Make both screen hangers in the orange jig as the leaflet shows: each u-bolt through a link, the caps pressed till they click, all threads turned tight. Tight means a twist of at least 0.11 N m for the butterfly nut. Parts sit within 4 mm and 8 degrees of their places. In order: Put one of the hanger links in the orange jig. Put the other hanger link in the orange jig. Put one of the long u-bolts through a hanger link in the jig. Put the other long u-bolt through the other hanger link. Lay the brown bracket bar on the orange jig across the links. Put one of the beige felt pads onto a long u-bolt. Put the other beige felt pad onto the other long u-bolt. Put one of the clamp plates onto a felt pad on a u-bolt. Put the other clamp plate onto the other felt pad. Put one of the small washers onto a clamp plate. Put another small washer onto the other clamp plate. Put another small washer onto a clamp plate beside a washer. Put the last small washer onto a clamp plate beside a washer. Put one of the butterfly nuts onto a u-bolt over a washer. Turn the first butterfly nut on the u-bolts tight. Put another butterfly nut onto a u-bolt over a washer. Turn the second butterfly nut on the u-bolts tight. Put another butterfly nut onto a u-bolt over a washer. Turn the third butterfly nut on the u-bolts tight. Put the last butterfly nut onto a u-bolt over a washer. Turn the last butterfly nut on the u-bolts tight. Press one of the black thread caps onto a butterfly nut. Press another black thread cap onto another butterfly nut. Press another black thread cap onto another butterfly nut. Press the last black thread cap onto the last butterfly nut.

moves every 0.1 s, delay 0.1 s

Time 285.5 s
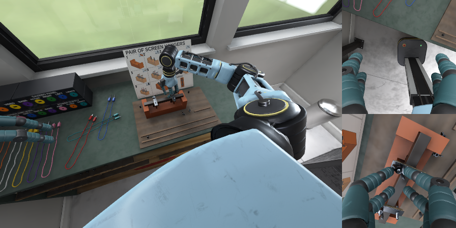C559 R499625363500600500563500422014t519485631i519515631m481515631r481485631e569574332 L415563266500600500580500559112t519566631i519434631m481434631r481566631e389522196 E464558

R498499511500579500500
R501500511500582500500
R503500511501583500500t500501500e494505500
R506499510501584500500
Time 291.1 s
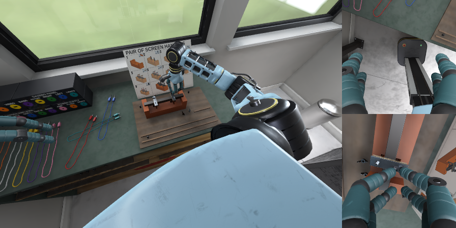C559 R506624368500600500460500592004t518488631i519508629m481510631r481489630e570584327 L415563266500600500580500560112t519566631i519434631m481434631r481566631e388522196 E464558

R500497500500490500500i500499500m500499499r500502499
R497495505500456499500t500501500i500501501
R494493507500433499500t500499500i500502501m500503501r500498501
R491492507500422499500t500497500i500505501m500505501r500495501
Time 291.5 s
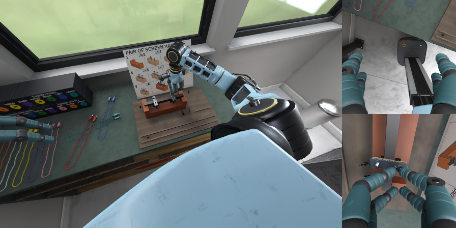C559 R506623369500600500438500579003t519489631i519508630m481508630r481491630e569582328 L415563266500600500580500560112t519566631i519434631m481434631r481566631e388522196 E464558

R489492506500418500500t500496500i500507501m500506501r500494501
R488493503500417500500m500505501r500495501
R488495501500416500500
R488497498500416500500
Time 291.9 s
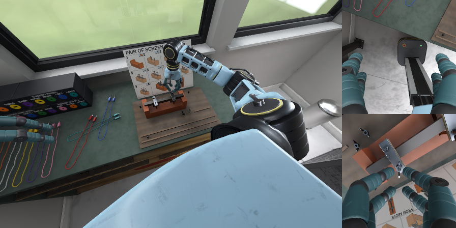C559 R503621371500600500401500514013t519485631i519514631m481514631r481486631e567580330 L415563266500600500580500559112t519566631i519434631m481434631r481566631e389522196 E464558

R488498495500416500500
R489499492500416500500m500501500
R491499490500417500500
R493499488500417500500
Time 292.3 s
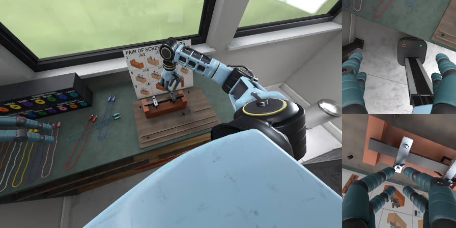C559 R499621369500600500435500424014t519485631i519515631m481515631r481486631e565577332 L415563266500600500580500559112t519566631i519434631m481434631r481566631e389522196 E464558

R497500487500417500500
R499502486500416500500
R502508486499416500500
R504513487500420500500
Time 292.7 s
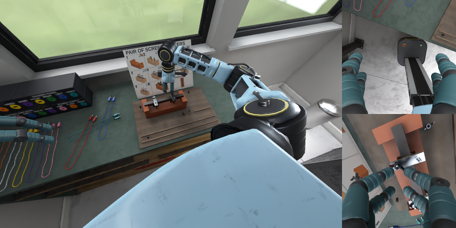C559 R498622365500600500519500402014t519485631i519515631m481515631r481486631e567575333 L415563266500600500580500560112t519566631i519434631m481434631r481566631e389522196 E464558

R504512490500441500500
R503508494
R502503497500485500500
hold
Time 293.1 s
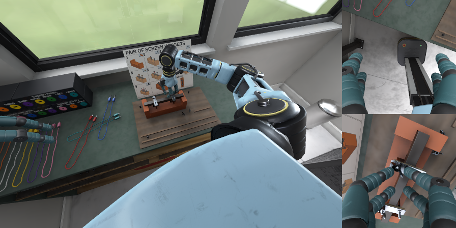C559 R499625363500600500564500424014t519485631i519515631m481515631r481486631e569574332 L415563266500600500580500560112t519566631i519434631m481434631r481566631e389522196 E464558

hold
hold
R499499502500523500500i500499500
R497499506500545500500t500503499i500494498m500495498r500506498
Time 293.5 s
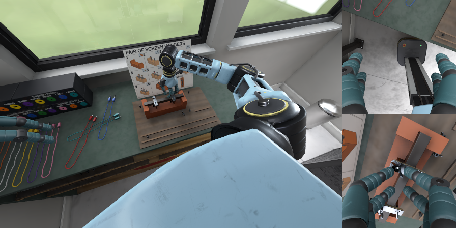C559 R499625363500600500563500422014t519485631i519515631m481515631r481486631e569574332 L415563266500600500580500560112t519566631i519434631m481434631r481566631e389522196 E464558

R496500509500564500500t500502500i500498500m500498500r500501500
R497500510500572500500t500504499i500493498m500494498r500507498
R500500511500574500500t500508497i500488495m500488495r500512495e492504501
R502500510500575500500t500511495i500482491m500484492r500517492
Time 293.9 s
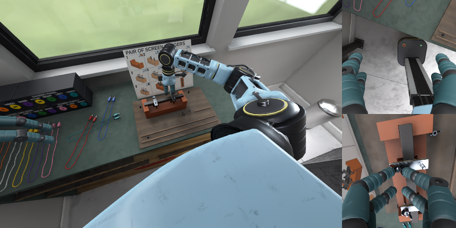C559 R498625366500600500497500400007t519488630i519511630m481509629r481491629e566577332 L415563266500600500580500560112t519566631i519434631m481434631r481566631e389522196 E464558

R505499510500576500500t500508497i500486494m500488495r500512495
R507499509501576500500t500504499i500494498m500495499r500505498
R509500507500576500500t500499501i500504502m500500501r500499501
R510501506500576500500i500505503m500501501
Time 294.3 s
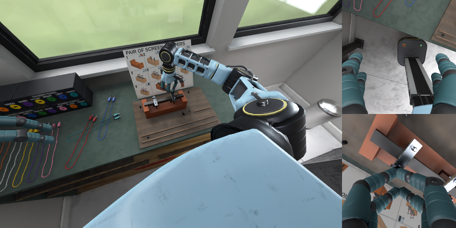C559 R499624370500600500425500433000t518491629i519502626m481507629r481494628e565578332 L415563266500600500580500559112t519566631i519434631m481434631r481566631e389522196 E464558

R511502504500576500500t500498501i500506503m500501501r500498501
R512502501500575500500i500506503m500502501
R513502499501575500500r500498501
R513502496501575500500t501498502i500507504m500502501
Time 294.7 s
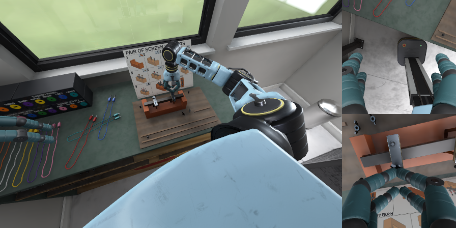C559 R503624371500600500400500508000t518491629i519504627m481509630r481492629e567580331 L415563266500600500580500560112t519566631i519434631m481434631r481566631e389522196 E464558

R512502494500576500500r500498501
R511502492500573500500
R508502493500559500500
R506502494500543499500t500497501i500507503m500502501r500497501
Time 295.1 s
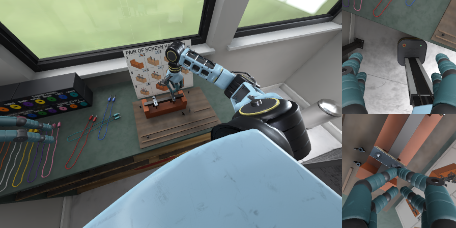C559 R505624370500600500428500570000t518491630i519505628m481510630r481491630e569582329 L415563266500600500580500560112t519566631i519434631m481434631r481566631e388522196 E464558

R503502495500530499500
R502502495500523499500m500502500
R502502495500520499500
R502502495500519500500t501500500i500502502m500499500r500502500
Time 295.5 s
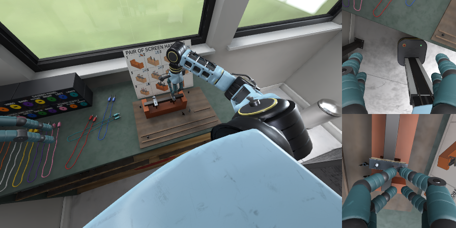C559 R506624369500600500457500590003t518489631i519508629m481511631r481489631e569584328 L415563266500600500580500560112t519566631i519434631m481434631r481566631e389522196 E464558

R502502495500519500500
R502502496500519500500t501499500i500503502m500501500r500499500
R502502496500519499500e501501499
R502502496500519499500
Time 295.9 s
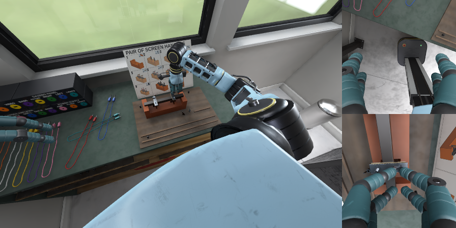C559 R507624367500600500479500598005t518488631i519509630m481512631r481489631e570585327 L415563266500600500580500559112t519566631i519434631m481434631r481566631e389522196 E464558

R502502496500520499500
R502502496500519499500e502500500
R502502496500516499500e502498501
R502502497500512500500e503496502
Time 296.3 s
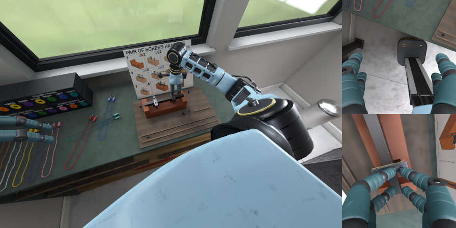C559 R507624367500600500499500600006t518487631i519509630m481512631r481488631e571584327 L415563266500600500580500560112t519566631i519434631m481434631r481566631e389522196 E464558

R501500500500500500500t501502500i500500501m500498500r500503500e499500500
R501500501500496500500
hold
hold
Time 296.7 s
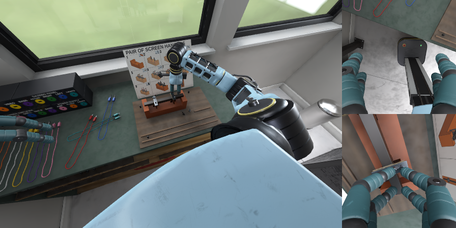C559 R507624367500600500500500600007t518487632i519510631m481511631r481490631e571584327 L415563266500600500580500559112t519566631i519434631m481434631r481566631e389522196 E464558

hold
R501501499500500500500
R500503497500505500500
R500504495500510500500
R500504495500510499500
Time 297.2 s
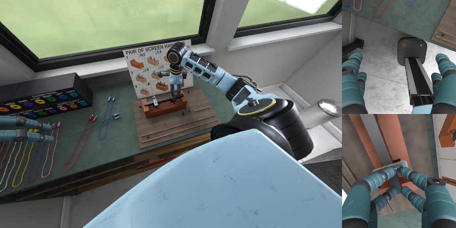C559 R507624366499600500501500600007t518487632i519510631m481511631r481491631e571585326 L415563266500600500580500560112t519566631i519434631m481434631r481566631e389522196 E464558

R500504496
hold
hold
R501504499499500500500
